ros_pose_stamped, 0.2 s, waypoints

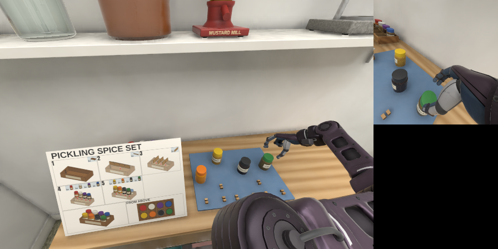R 87 -628 127, 16 31 -94, 88 -47 0, 52, tips 13 7 104, 20 71 105, 6 72 105, -8 34 55, -18 33 50. Base. Head -50 38. Camera 103 -70 604, 51 -60 -62, -77 -64 0
pose: {position: {x: 0.0869, y: -0.6281, z: 0.1272}, orientation: {x: -0.845, y: -0.505, z: -0.150, w: 0.091}}
gripper: {position: 0.0521}
thumb: {thumb_x: 0.0128, thumb_y: 0.0069, thumb_z: 0.1044}
index: {index_x: 0.0199, index_y: 0.0715, index_z: 0.1053}
middle: {middle_x: 0.0058, middle_y: 0.0719, middle_z: 0.1052}
ring: {ring_x: -0.0081, ring_y: 0.0340, ring_z: 0.0549}
little: {little_x: -0.0182, little_y: 0.0327, little_z: 0.0496}
base: {forward: 0.0000, left: 0.0000, turn_left: 0.000}
head: {pan: -0.871, tilt: 0.668}

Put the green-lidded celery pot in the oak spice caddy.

pose: {position: {x: 0.0867, y: -0.6288, z: 0.1165}, orientation: {x: -0.846, y: -0.505, z: -0.147, w: 0.091}}
gripper: {position: 0.0523}
thumb: {thumb_x: 0.0128, thumb_y: 0.0070, thumb_z: 0.1044}
index: {index_x: 0.0197, index_y: 0.0721, index_z: 0.1052}
middle: {middle_x: 0.0058, middle_y: 0.0725, middle_z: 0.1052}
ring: {ring_x: -0.0080, ring_y: 0.0340, ring_z: 0.0543}
little: {little_x: -0.0180, little_y: 0.0327, little_z: 0.0496}
base: {forward: 0.0002, left: 0.0000, turn_left: 0.000}
